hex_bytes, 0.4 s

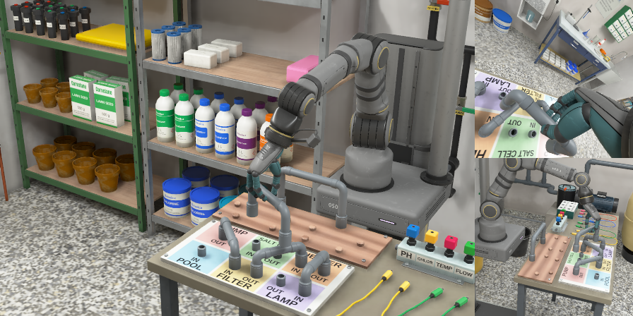R 66 714 1363, 16 98 8, -89 18 -42, 14, tips 12 24 104, 19 50 105, 3 51 105. Base. Camera 1752, 0 42 91, 100 0 0

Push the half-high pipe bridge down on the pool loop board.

8D68B29D37F582D8A4FFF800800800800800800800800800800800800
